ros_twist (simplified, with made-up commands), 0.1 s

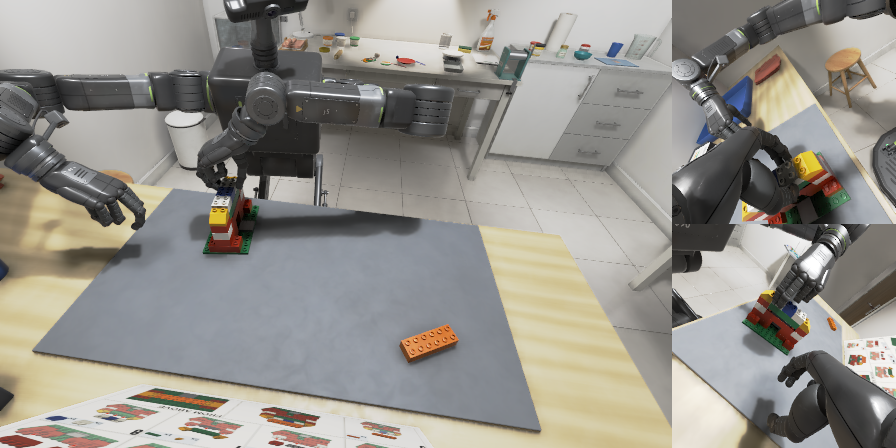R 503 -236 86, 0 0 -100, -2 100 0, 45, tips 15 17 124, 24 77 126, 7 77 125, -10 40 66, -21 39 60. L 403 -46 116, 0 0 -100, -3 100 0, 29, tips 16 -23 124, 24 -68 125, 8 -67 124, -10 -43 56, -22 -42 51. Base. Camera 964 172 525, -74 3 -68, -1 100 5

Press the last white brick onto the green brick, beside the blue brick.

right_twist: {linear: {x: 0.000, y: 0.000, z: 0.000}, angular: {x: 0.00, y: 0.00, z: 0.00}}
right_gripper: {position: 0.045}
right_thumb: {thumb_x: 0.000, thumb_y: 0.000, thumb_z: 0.000}
right_index: {index_x: 0.000, index_y: 0.000, index_z: 0.000}
right_middle: {middle_x: 0.000, middle_y: 0.000, middle_z: 0.000}
right_ring: {ring_x: 0.000, ring_y: 0.000, ring_z: 0.000}
right_little: {little_x: 0.000, little_y: 0.000, little_z: 0.000}
left_twist: {linear: {x: 0.000, y: 0.002, z: 0.009}, angular: {x: 0.00, y: 0.00, z: 0.00}}
left_gripper: {position: 0.032}
left_thumb: {thumb_x: 0.000, thumb_y: 0.000, thumb_z: 0.000}
left_index: {index_x: 0.001, index_y: -0.012, index_z: 0.000}
left_middle: {middle_x: 0.000, middle_y: -0.016, middle_z: 0.001}
left_ring: {ring_x: 0.000, ring_y: 0.000, ring_z: 0.000}
left_little: {little_x: 0.000, little_y: 0.000, little_z: 0.000}
cmd_vel: {linear: {x: 0.000, y: 0.000}, angular: {z: 0.00}}
